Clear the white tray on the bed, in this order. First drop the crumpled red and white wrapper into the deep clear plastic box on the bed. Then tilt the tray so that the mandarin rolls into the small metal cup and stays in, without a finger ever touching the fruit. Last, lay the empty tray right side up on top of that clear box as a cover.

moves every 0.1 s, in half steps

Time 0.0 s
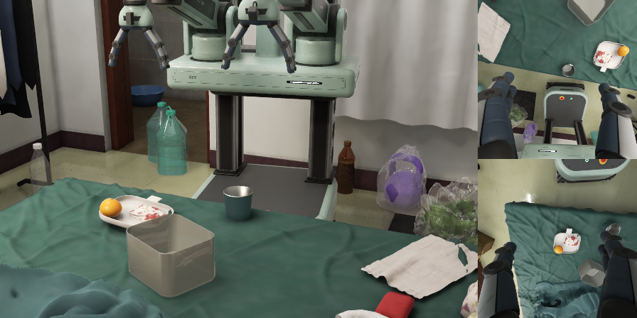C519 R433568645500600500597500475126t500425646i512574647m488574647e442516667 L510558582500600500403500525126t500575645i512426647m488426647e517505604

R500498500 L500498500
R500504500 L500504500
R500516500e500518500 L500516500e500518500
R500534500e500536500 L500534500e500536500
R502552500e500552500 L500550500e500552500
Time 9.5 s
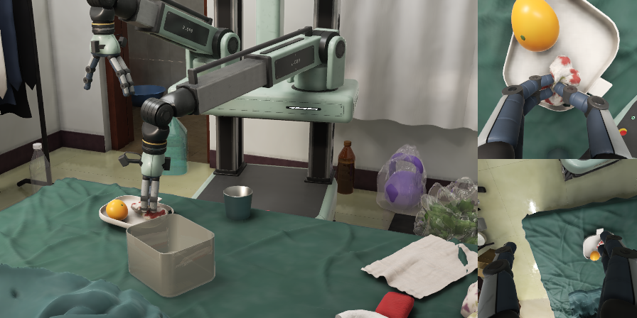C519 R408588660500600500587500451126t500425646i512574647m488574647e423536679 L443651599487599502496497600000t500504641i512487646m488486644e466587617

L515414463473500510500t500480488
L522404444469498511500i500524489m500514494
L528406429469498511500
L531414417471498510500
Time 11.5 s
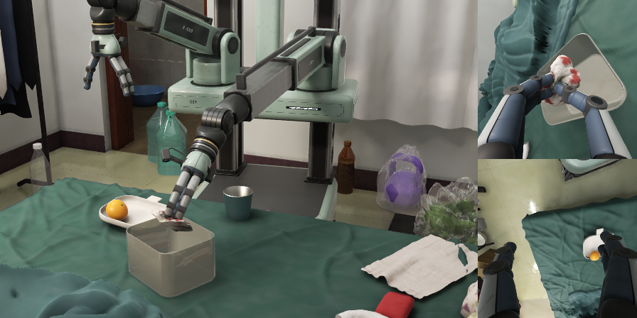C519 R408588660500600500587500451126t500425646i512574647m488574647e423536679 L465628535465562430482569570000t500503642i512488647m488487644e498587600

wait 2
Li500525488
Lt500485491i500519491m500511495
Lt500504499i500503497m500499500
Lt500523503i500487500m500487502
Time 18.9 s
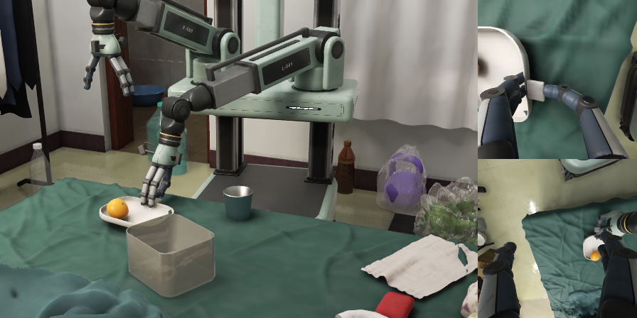C519 R408588660500600500587500451126t500425646i512574647m488574647e423536679 L444657626479595479534528590025t500488632i512446650m488446650e476593655

Lt500486488
hold
hold
hold
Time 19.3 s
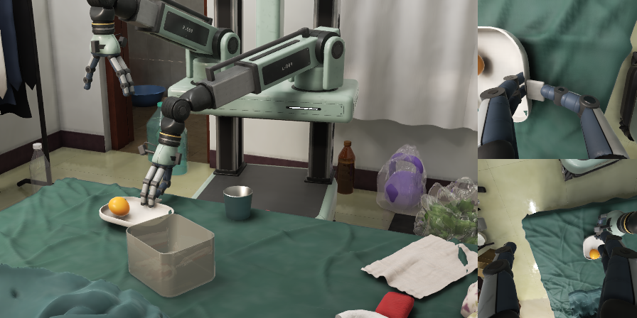C519 R408588660500600500587500451126t500425646i512574647m488574647e423536679 L444657626479595479534528590022t500486630i512446650m488446650e476593655

L506492502498500496500
L512484505497500492500
L519470509495500488500
L523460510495500484500
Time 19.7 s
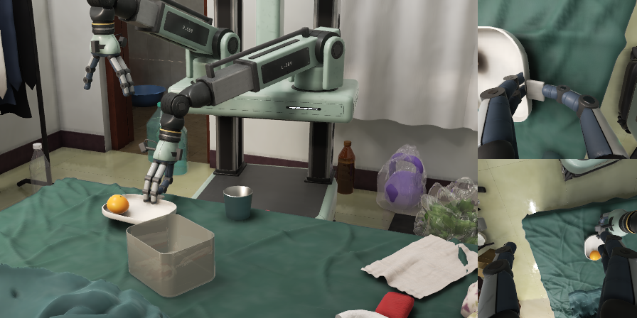C519 R408588660500600500587500451126t500425646i512574647m488574647e423536679 L446654627483596477535527590023t500486632i512446650m488446650e475591656

L525452510492500481500
L527448510494502476500
L525450508494502476500
L521454508496502478500
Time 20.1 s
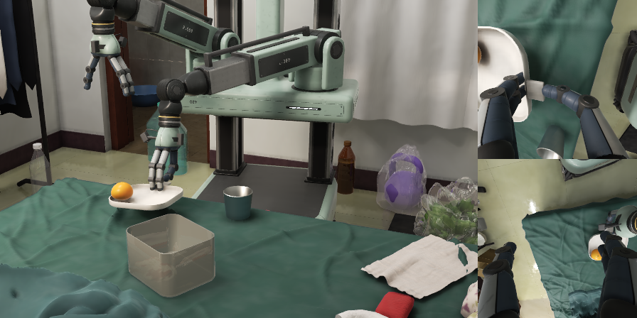C519 R408588660500600500587500451126t500425646i512574647m488574647e423536679 L451645629497597474540525588025t500488631i512446650m488446650e473584659

L517464507497500484500
L512472505497500488500
L508478503499500492500
L508480503500500494500
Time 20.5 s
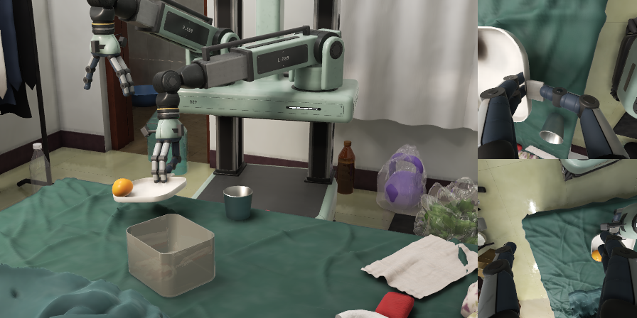C519 R408588660500600500587500451126t500425646i512574647m488574647e423536679 L453641630503596474542523588022t500485630i512446650m488446650e471580661

L506480502500500494500
L508480503500500494500
L508480503500500494500
L508482503500500494500
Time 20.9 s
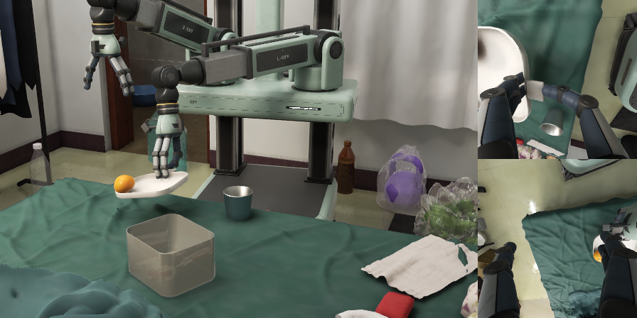C519 R408588660500600500587500451126t500425646i512574647m488574647e423536679 L455637630508596474542521588024t500486632i512446650m488446649e470577661

L508484503500500494500
L508486503500500494500
L508488501500500494500
L506490502500500494500
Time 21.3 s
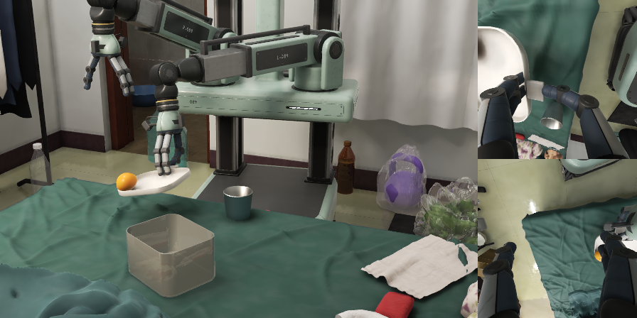C519 R408588660500600500587500451126t500425646i512574647m488574647e423536679 L456635631512596474543519588025t500487631i512446650m488446649e470576661

L504494502
hold
hold
L502498500
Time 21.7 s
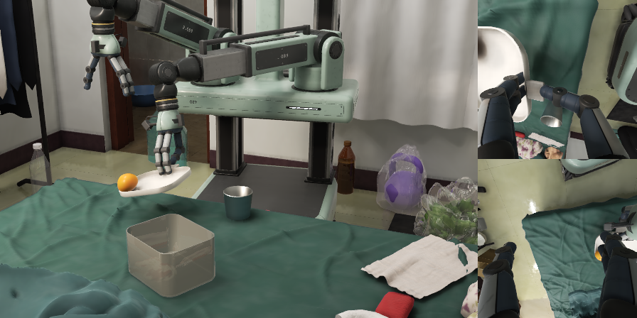C519 R408588660500600500587500451126t500425646i512574647m488574647e423536679 L457635631513596474544518588022t500485630i512446650m488446649e469575661

hold
hold
hold
L506490498500504500500
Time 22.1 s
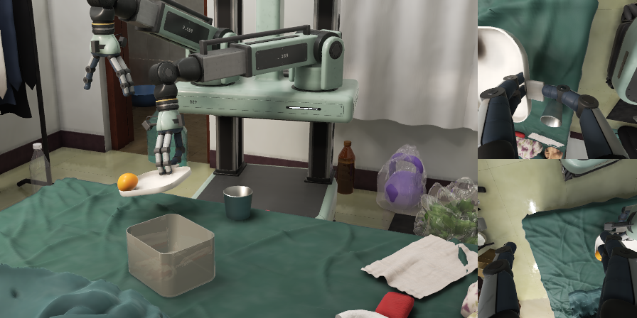C519 R408588660500600500587500451126t500425646i512574647m488574647e423536679 L457635631513596474544518588024t500486632i512446650m488445649e469575661

L514482495502508496500
L533466489505516492500
L555454484509522487500
L576444478513524487500
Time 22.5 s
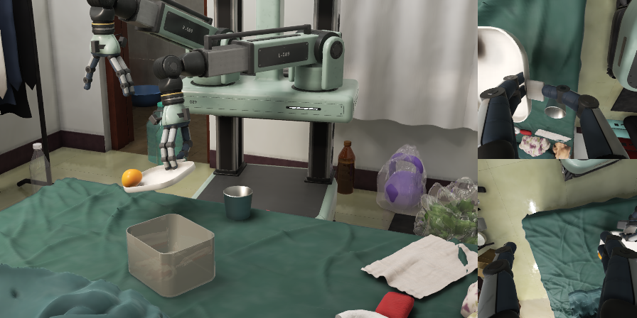C519 R408588660500600500587500451126t500425646i512574647m488574647e423536679 L463629629516596477553511584025t500487631i512446650m488445649e472571659

L590440475513524485500
L600442472515522485500
L602446472515522483500
L604450470515520483500
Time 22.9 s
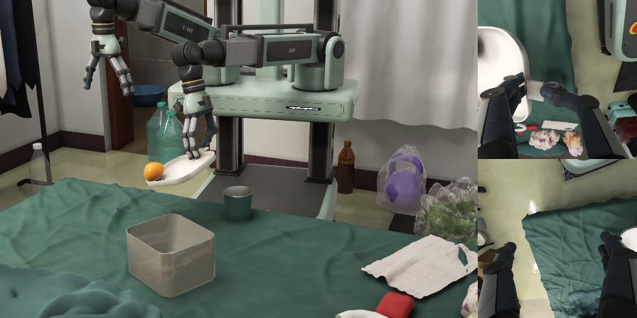C519 R408588660500600500587500451126t500425646i512574647m488574647e423536679 L481619624522596483565498576022t500485630i512446650m488445649e484563653

L604452470515518485500
L604452470515516485500
L606454469515516485500
L606458467513518485500
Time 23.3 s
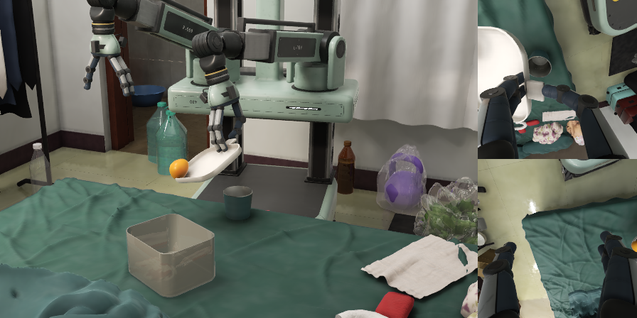C519 R408588660500600500587500451126t500425646i512574647m488574647e423536679 L497612620529595489571486569024t500487631i512446650m488445649e495557646

L608464467509518483500
L610468469505520484500
L610472469501520482500
L610474469499522482500
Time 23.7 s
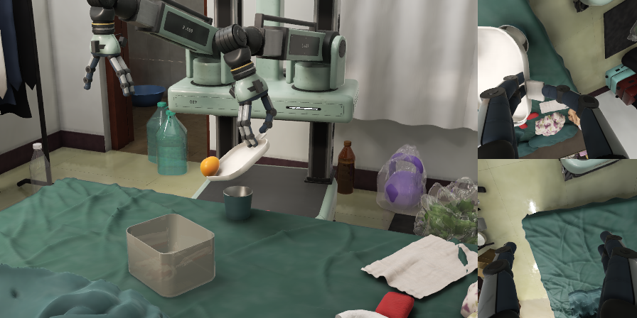C519 R408588660500600500587500451126t500425646i512574647m488574647e423536679 L517607614537592489577476559024t500487631i512446650m488445649e507554641

L610478469497524482500
L610482467497528482500
L606488467497530482500
L592496469497530482500
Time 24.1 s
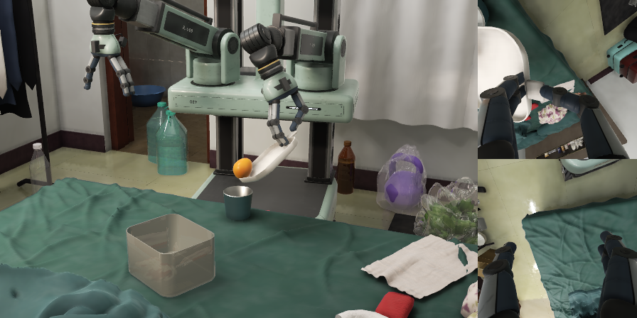C519 R408588660500600500587500451126t500425646i512574647m488574647e423536679 L538603607545587480583467545022t500485630i512446650m488445649e520554641

L572504472497530484500
L544508478497524488500
L525508486497518492500
L509506493
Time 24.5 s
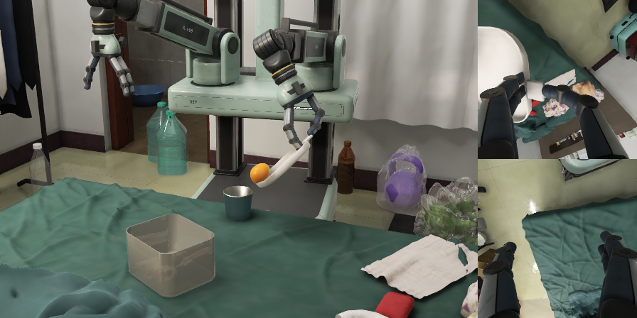C519 R408588660500600500587500451126t500425646i512574647m488574647e423536679 L546605603548583473586461533024t500486632i512446650m488445649e526557643

hold
hold
hold
hold
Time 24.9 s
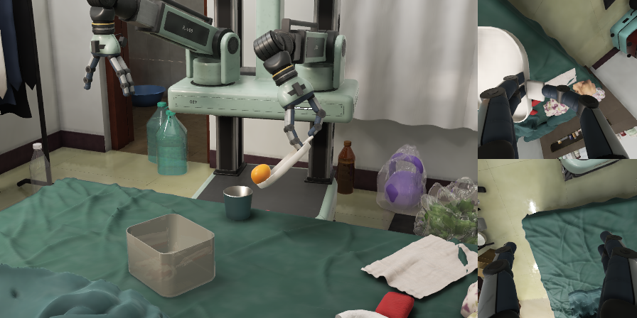C519 R408588660500600500587500451126t500425646i512574647m488574647e423536679 L547605603548583472586461533025t500487631i512446650m488445649e526558643

hold
L496496502498500500500
L492496505498500496500
L483494509495500490500
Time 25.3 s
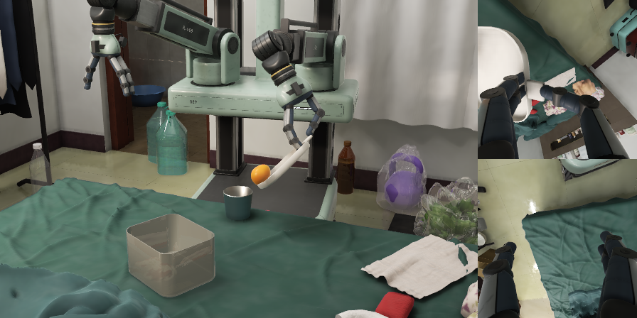C519 R408588660500600500587500451126t500425646i512574647m488574647e423536679 L546605604550582471585460533022t500485630i512446650m488445649e526558644

L475494514493498485500
L469490515490498481500
L469486515490498479500
L467482513490500479500
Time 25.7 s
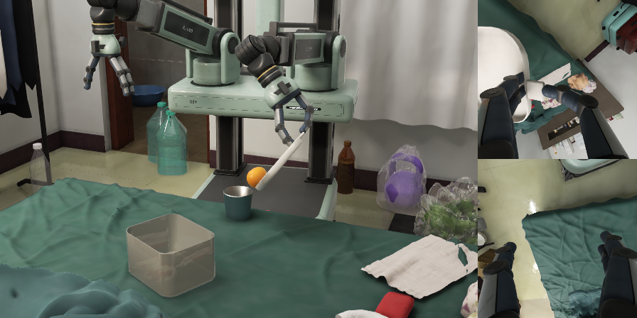C519 R408588660500600500587500451126t500425646i512574647m488574647e423536679 L541603606560573467580451536024t500486632i512446650m488445649e518560647

L465480513492500479500
L465480511492500477500
L463480511492500477500
L463480513492500477500
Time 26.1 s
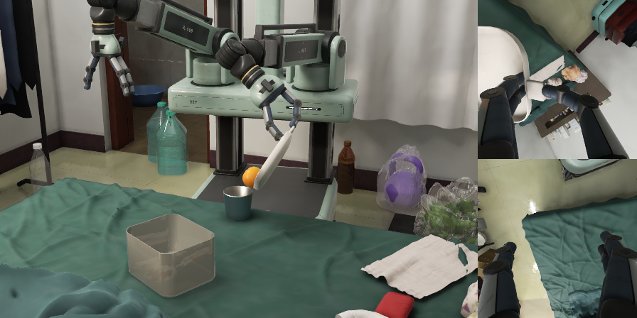C519 R408588660500600500587500451126t500425646i512574647m488574647e423536679 L535600608569562464572442539025t500487631i512446650m488445649e508563650

L461480513492500477500
L459482513492500477500
L457484513492500477500
L457488515492500479500
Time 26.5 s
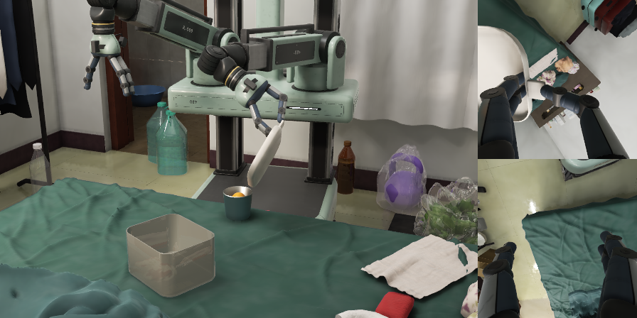C519 R408588660500600500587500451126t500425646i512574647m488574647e423536679 L528596610578550461563434542022t500485631i512446650m488446650e498566653

L461490513492500479500
L469492511495500484500
L478494506497500488500
hold
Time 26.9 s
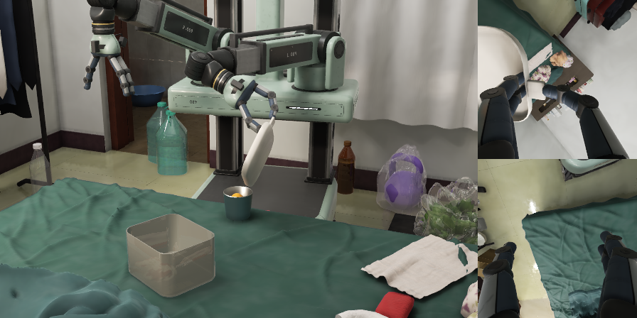C519 R408588660500600500587500451126t500425646i512574647m488574647e423536679 L522595612582541460556430544023t500487633i512446650m488446650e490570655

hold
hold
hold
hold
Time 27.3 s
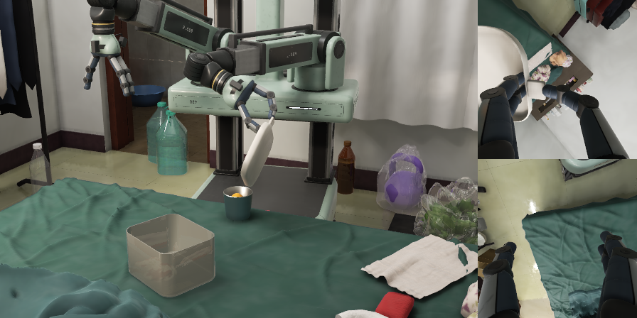C519 R408588660500600500587500451126t500425646i512574647m488574647e423536679 L522595612582540460556430544025t500488632i512446650m488446650e490570655

hold
L504498504500498504500
L508496505503496510500
L512496505506494520500
